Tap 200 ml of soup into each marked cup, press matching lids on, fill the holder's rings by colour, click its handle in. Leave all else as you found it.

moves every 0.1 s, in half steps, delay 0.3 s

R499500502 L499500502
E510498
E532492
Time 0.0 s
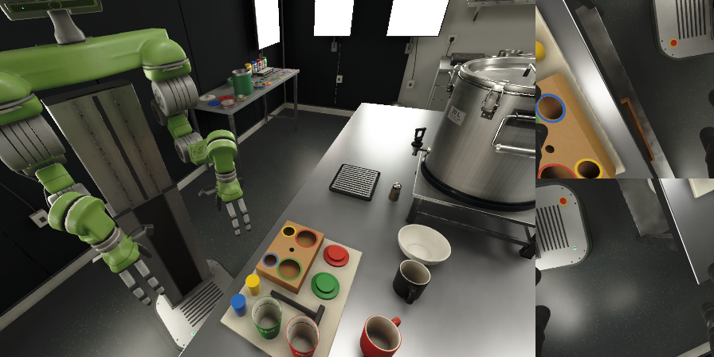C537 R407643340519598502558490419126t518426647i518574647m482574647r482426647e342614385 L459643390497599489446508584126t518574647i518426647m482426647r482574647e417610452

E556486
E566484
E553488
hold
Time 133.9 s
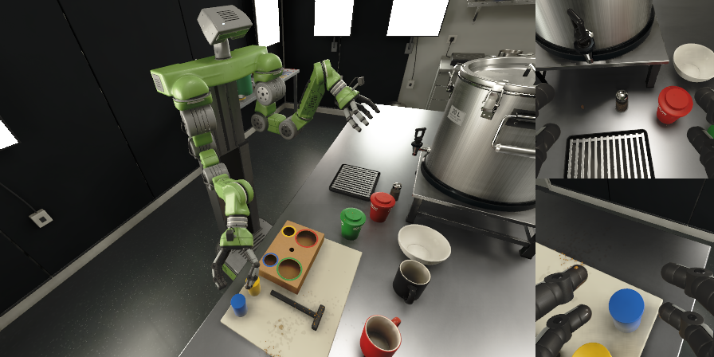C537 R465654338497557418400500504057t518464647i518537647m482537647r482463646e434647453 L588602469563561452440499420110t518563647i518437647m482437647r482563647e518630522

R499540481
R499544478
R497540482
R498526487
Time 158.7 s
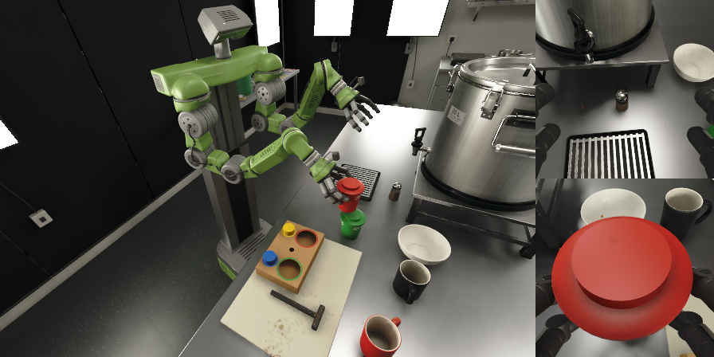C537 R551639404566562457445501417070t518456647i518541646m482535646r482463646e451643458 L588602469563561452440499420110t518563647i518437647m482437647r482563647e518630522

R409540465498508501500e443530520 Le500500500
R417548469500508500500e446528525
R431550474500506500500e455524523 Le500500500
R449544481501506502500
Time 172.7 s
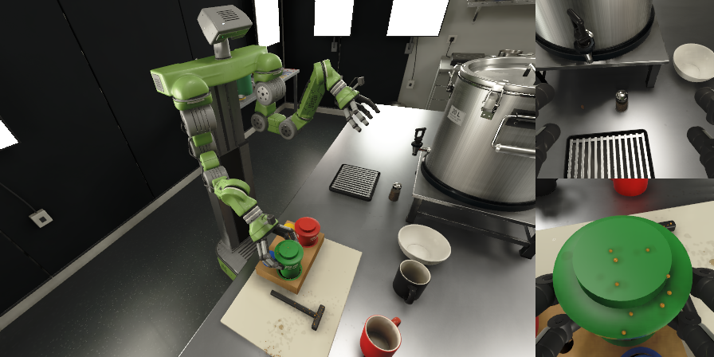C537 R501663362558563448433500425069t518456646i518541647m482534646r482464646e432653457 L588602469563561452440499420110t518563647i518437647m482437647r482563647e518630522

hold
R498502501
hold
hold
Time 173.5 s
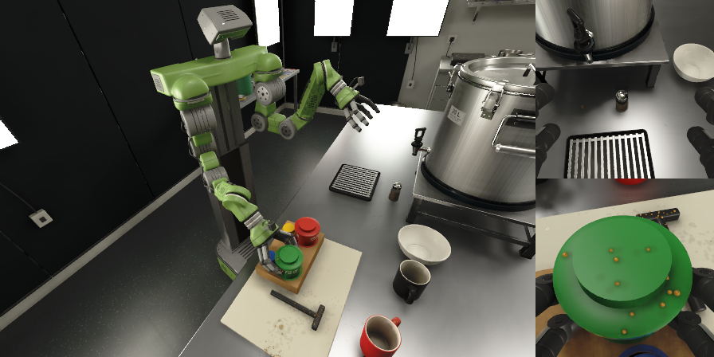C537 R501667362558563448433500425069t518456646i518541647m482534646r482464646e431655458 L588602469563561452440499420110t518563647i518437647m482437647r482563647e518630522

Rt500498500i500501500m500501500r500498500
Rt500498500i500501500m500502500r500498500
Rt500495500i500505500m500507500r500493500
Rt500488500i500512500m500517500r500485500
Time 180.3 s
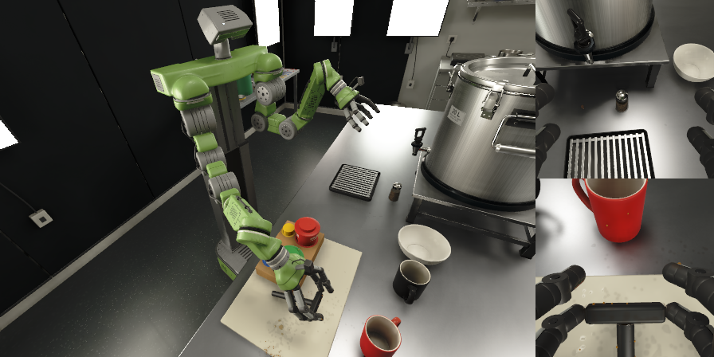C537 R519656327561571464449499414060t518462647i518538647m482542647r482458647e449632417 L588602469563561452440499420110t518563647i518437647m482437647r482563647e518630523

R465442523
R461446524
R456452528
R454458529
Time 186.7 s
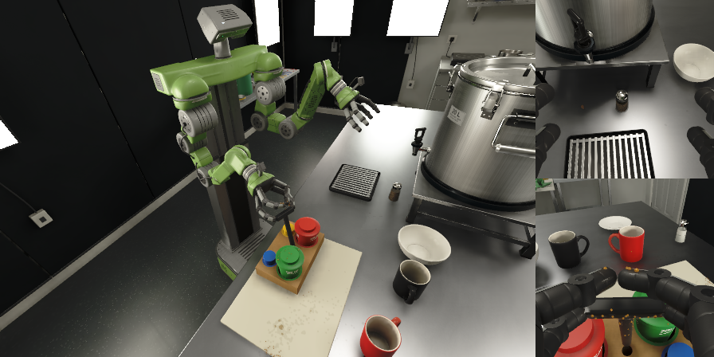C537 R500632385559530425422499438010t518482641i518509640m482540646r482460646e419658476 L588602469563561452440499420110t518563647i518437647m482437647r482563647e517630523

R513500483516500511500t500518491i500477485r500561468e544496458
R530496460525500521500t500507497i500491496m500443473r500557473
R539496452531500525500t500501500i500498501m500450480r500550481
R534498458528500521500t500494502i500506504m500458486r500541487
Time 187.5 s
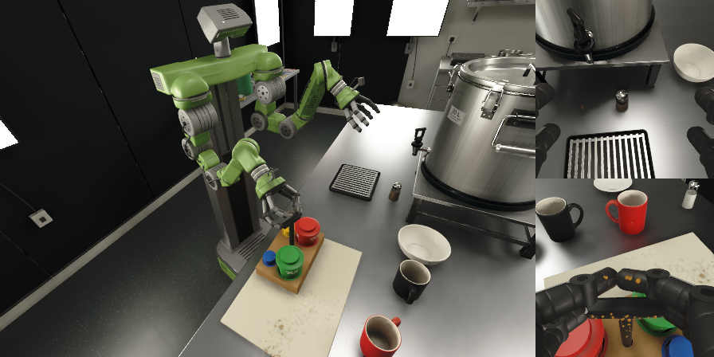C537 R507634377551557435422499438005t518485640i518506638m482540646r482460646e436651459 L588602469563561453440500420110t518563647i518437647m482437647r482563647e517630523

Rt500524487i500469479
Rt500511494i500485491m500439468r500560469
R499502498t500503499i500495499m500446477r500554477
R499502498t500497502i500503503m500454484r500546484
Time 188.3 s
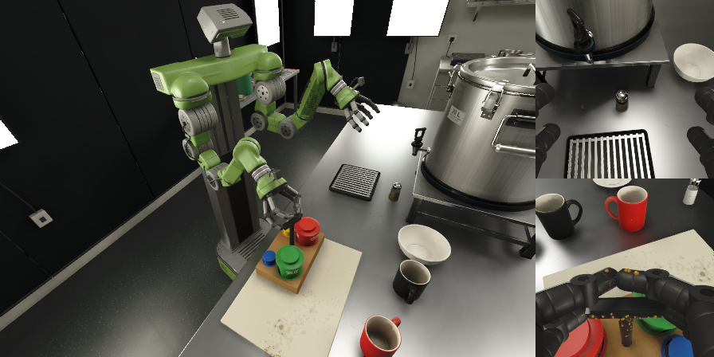C537 R507634377551557436422500438001t518487640i518503637m482540646r482460646e436650458 L588602469563561452440499420110t518563647i518437647m482437647r482563647e517630523

Rt500525487i500469479m500438467r500561468
Rt500518491i500477485r500561468
Rt500506497i500491496m500443473r500556473
Rt500500501i500499501m500451481r500549481
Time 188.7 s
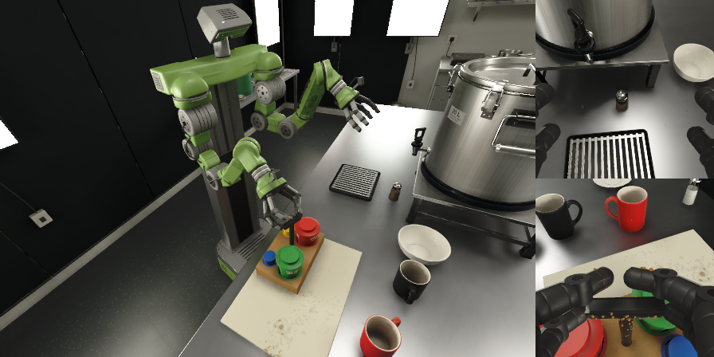C537 R507634377551557436422500438000t518490638i518500634m482539646r482461646e436650458 L588602469563561452440499420110t518563647i518437647m482437647r482563647e517630523

R497506502t500494503i500507504m500459487r500541487
R497514502t500488505i500515507m500469493r500531493
R498522501t500488504i500516507m500472494r500528494
R500524503t500508496i500490494m500450480r500550480
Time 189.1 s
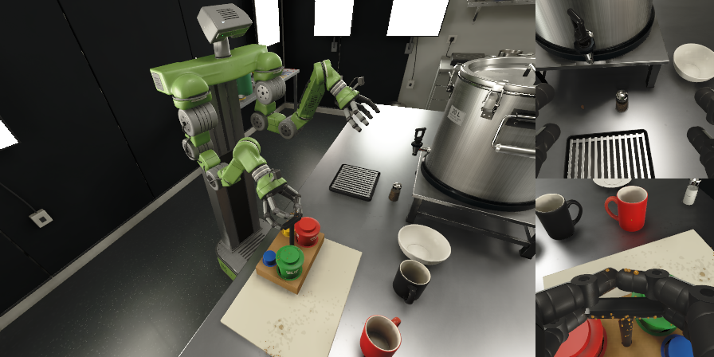C537 R507634377551557436422500438000t518488639i518502636m482540646r482460646e436651459 L588602469563561452440499420110t518563647i518437647m482437647r482563647e517630523

R500520503t500524487i500470479m500438467r500562468
R498512501r500561468
R498506501t500510495i500487492m500440469r500560470
Rt500503499i500496499m500447477r500553477
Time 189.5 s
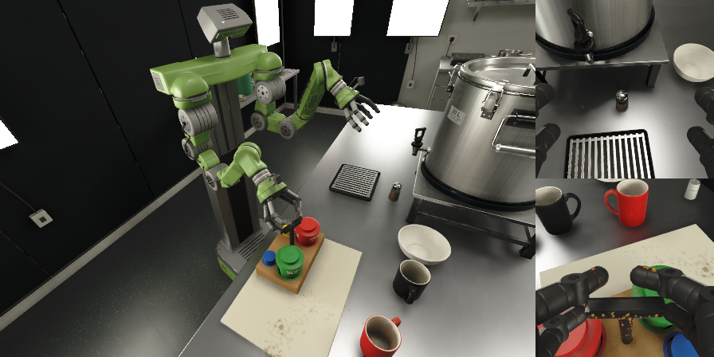C537 R507640377551557436422500438000t518490638i518501635m482539646r482461646e434653461 L588602469563561452440499420110t518563647i518437647m482437647r482563647e517630523

Rt500497502i500504503m500455484r500545484
Rt500491504i500511506m500464490r500536490
Rt500485505i500519508m500474495r500526495
Rt500488504i500515506
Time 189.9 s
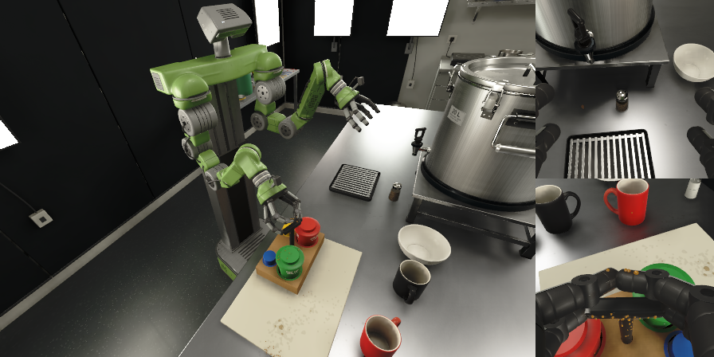C537 R507640377551557435422500438000t518489639i518501636m482539646r482460646e434653461 L588602469563561452440499420110t518563647i518437647m482437647r482563647e517630523

Rt500511495i500486492m500451481r500549481
Rt500527485i500466476m500438467r500562467
Rt500525487i500468479r500561468
Rt500511494i500485489m500442472r500558472
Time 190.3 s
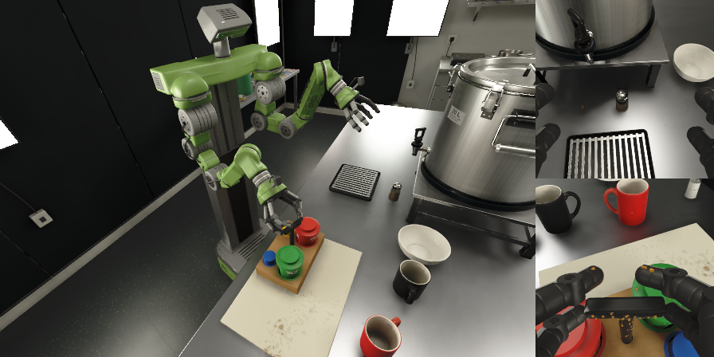C537 R507640377551557435422500438019t518479643i518514642m482540646r482460646e434653461 L588602469563561452440499420110t518563647i518437647m482437647r482563647e517630523

R498502501t500493504i500506504m500462489r500538489
Rt500470509i500536513m500493500r500507500
Rt500461508i500549512m500508500r500492500
Rm500509500r500491500
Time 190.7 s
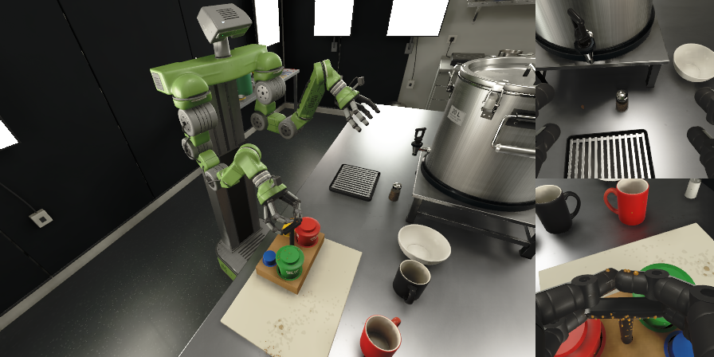C537 R507640377551557435422500438000t518490638i518501635m482539646r482460646e434653461 L588602469563561452440499420110t518563647i518437647m482437647r482563647e517630523

Ri500522501m500509500r500491500
R498498501t500496500m500504500r500496500
Ri500502500m500501500
R498494501m500499500r500501500
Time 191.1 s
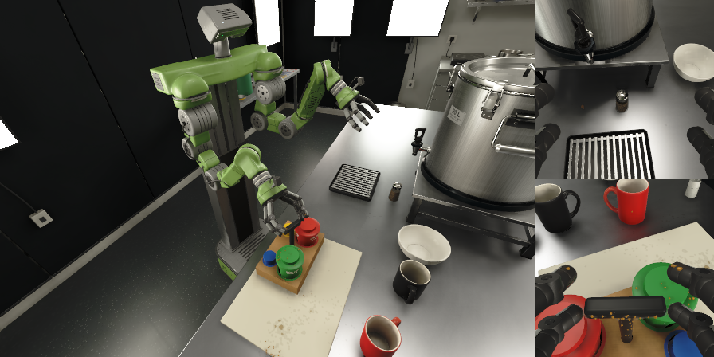C537 R507640377551557436422500438079t518452646i518547647m482548646r482453646e434653461 L588602469563561452440499420110t518563647i518437647m482437647r482563647e517630523

R498484501t500501500
R498476501i500499500m500499500r500501500
R497472502t500501500
R497476502t500501500
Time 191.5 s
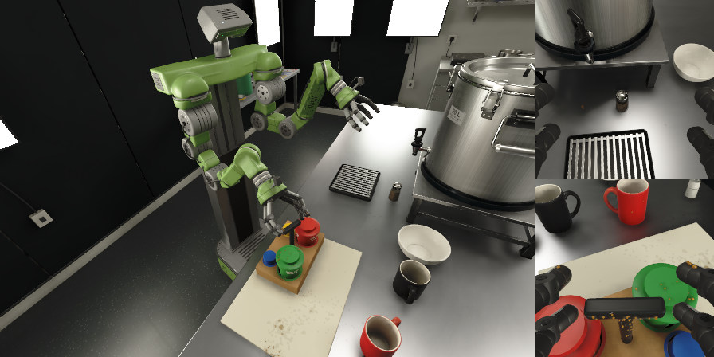C537 R507639377551557436422500438082t518451646i518549647m482548647r482452646e434652460 L588602469563561452440499420110t518563647i518437647m482437647r482563647e517630523

R498484501
R498494501
hold
hold
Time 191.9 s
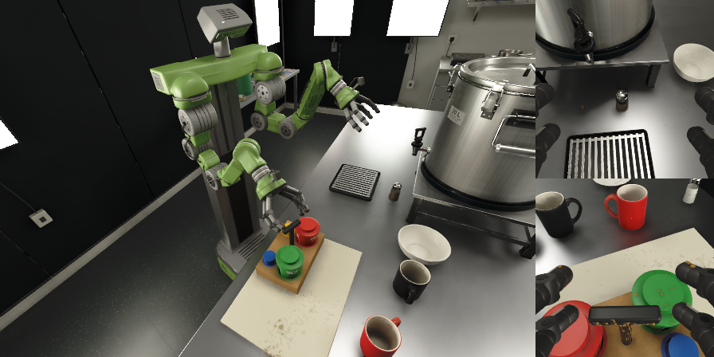C537 R507634377551557436422500438080t518452646i518548647m482548647r482452646e436651459 L588602469563561452440499420110t518563647i518437647m482437647r482563647e517630523

hold
hold
R497498502
hold
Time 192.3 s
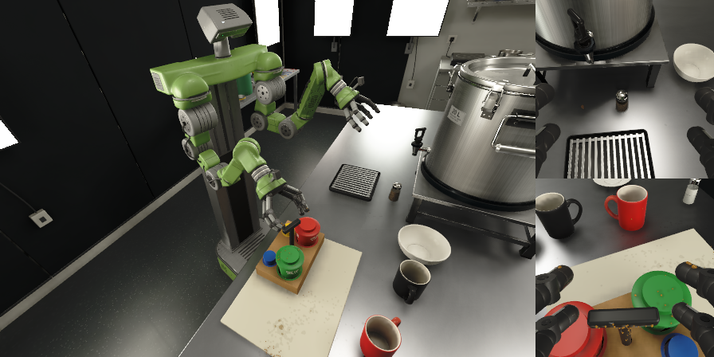C537 R507634377551557436422500438080t518452646i518548647m482548647r482452646e436651459 L588602469563561452440499420110t518563647i518437647m482437647r482563647e517630523

hold
hold
hold
hold
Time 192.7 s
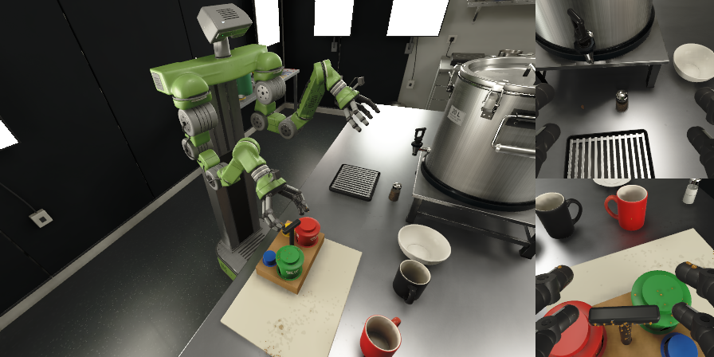C537 R507634377551557436422500438080t518452646i518548647m482548647r482452646e436651459 L588602469563561452440499420110t518563647i518437647m482437647r482563647e517630523

hold
hold
hold
hold
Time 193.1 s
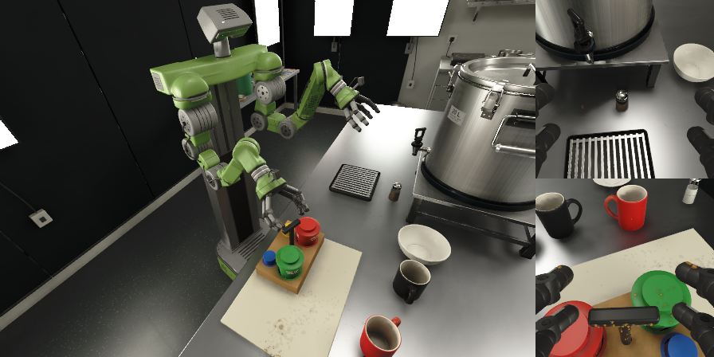C537 R507634377551557436422500438080t518452646i518548647m482548647r482452646e436651459 L588602469563561452440499420110t518563647i518437647m482437647r482563647e517630523

hold
hold
hold
R498498501500498500500t500504500i500496499m500495500r500505500
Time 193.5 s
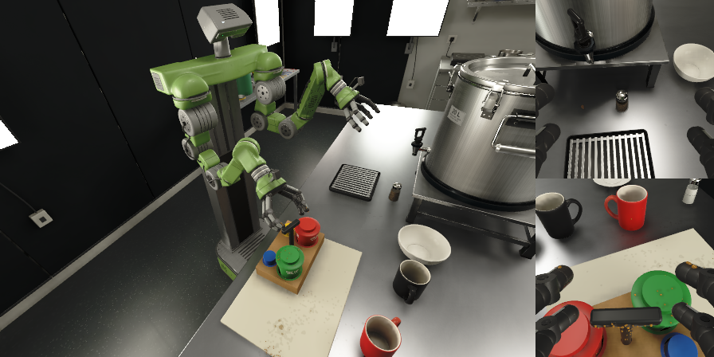C537 R507634377551557436422500438080t518452646i518548647m482548647r482452646e436651459 L588602469563561452440499420110t518563647i518437647m482437647r482563647e517630523

R500498500t500509500i500491499m500490500r500510500
R500498497500498500500t500511500i500488500m500488500r500512500
R500500497499496498500t500511500i500488500m500488500r500512500
R500500500t500511500i500488500m500488500r500512500
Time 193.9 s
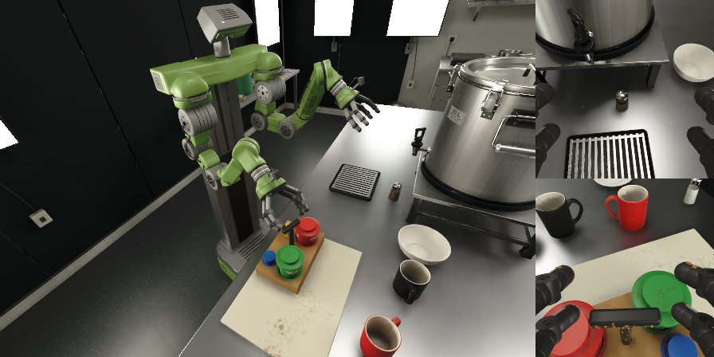C537 R507634377552557436422500437072t518456646i518544646m482544647r482456646e436650459 L588602469563561452440499420110t518563647i518437647m482437647r482563647e517630523

Rt500511500i500488500m500488500r500512500
Rt500505500i500496500m500496500r500504500
R498500501t500511497i500483496m500483496r500517496
R498508501t500502500i500498500m500498500r500502500
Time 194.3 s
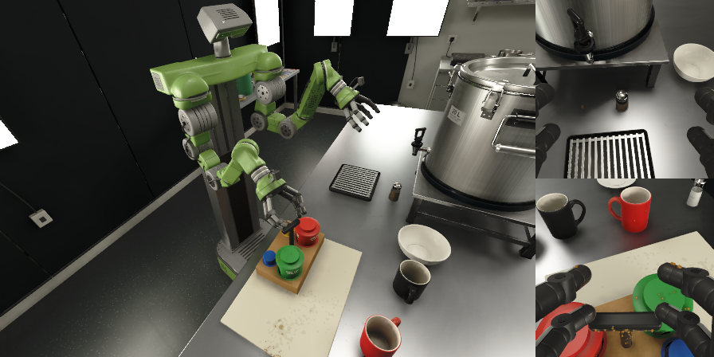C537 R507634377553556437424500435044t518470646i518530646m482530647r482470647e436651459 L588602469563561452440499420110t518563647i518437647m482437647r482563647e517630523

R498516501t500502500i500497500m500496500r500504500
R498520501t500517495i500477492m500477491r500523491
R498520501t500500501i500500501m500501501r500499501
R500528500501500502500t500506498i500490497m500490497r500509497
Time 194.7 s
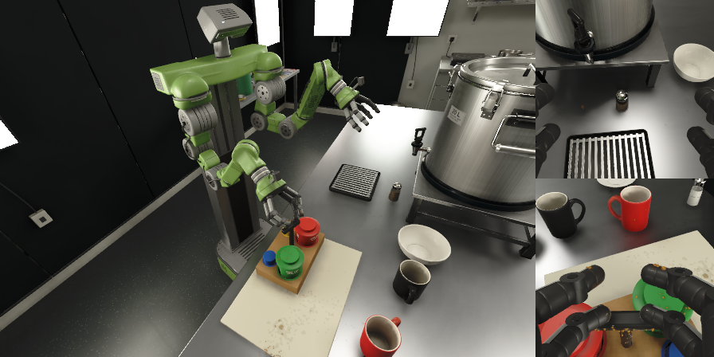C537 R507636377553556437424500436031t518476646i518523646m482522646r482478646e435651459 L588602469563561452440499420110t518563647i518437647m482437647r482563647e517630523

R502534499t500491503i500513504m500514505r500487504
R502540499m500514505r500487504
R502546499m500515506r500485505
R500548497m500516506r500483505
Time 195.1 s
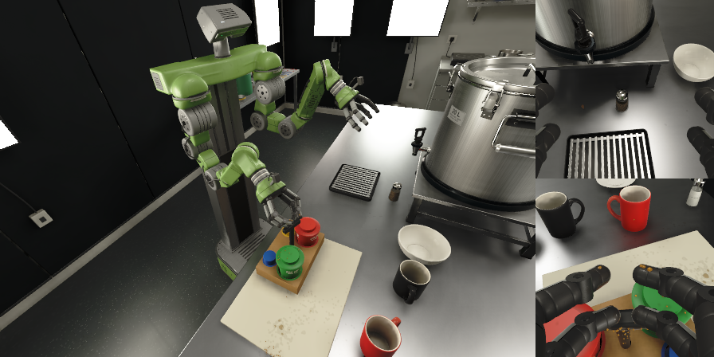C537 R507637376554555436423499436015t518482645i518514644m482514643r482488643e434652460 L588602470563561452440499420110t518563647i518437647m482437647r482563647e517630523

Rm500517506r500481505
Rm500519506r500480505
Rm500520506r500479505
R501546494t500497500i500503500m500525506r500475505
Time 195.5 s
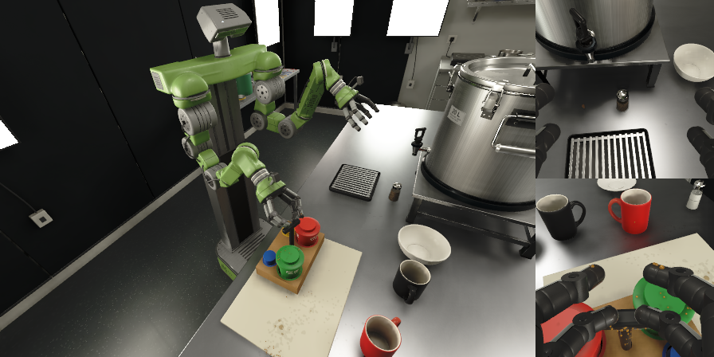C537 R507637377554553435424499435030t518477646i518523646m482516643r482486643e434653461 L588602470563561452440499420110t518563647i518437647m482437647r482563647e517630523

R501532494t500492500i500508500m500533505r500467504
R500512493t500487500i500514500m500542503r500459502
R498486494t500484500i500517500m500549498r500453498
R494458499t500482500i500518500m500547493r500455493
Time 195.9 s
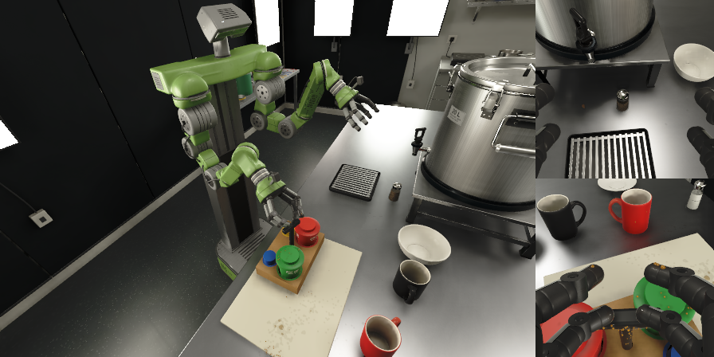C537 R507636377554554435424499435036t518474646i518525646m482520645r482479645e434652460 L588602470563561452440499420110t518563647i518437647m482437647r482563647e517630523

R483428517t500483500i500518500m500516496r500490498
R468426538t500488500m500493501r500508502
R462428550m500483503r500516504
R464434549m500486502r500511502
